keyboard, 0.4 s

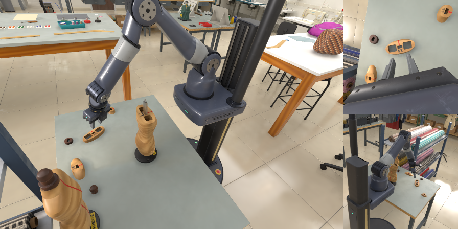R -311 599 600, -28 94 17, 51 0 86, 33. Base. Camera 1448, 6 65 76, 100 -9 0

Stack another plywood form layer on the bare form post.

> a21 f41 w10 e4
